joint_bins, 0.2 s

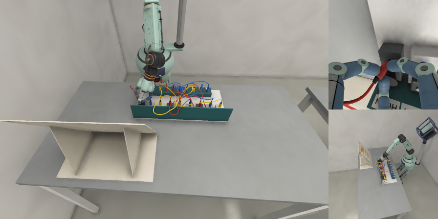R joints 2 25 109 -47 34 -7, 492 -118 65, 18 -42 -89, 74 66 -16, 14, tips 0 -14 132, 14 7 140, -12 8 132. Torso joints 255. Base. Camera 1130 -36 688, -67 6 -74, 11 99 -2

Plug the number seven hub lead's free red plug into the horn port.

129 128 127 139 127 118 0 128 128 128 128 128 128 128 128 128 128 128 128 128
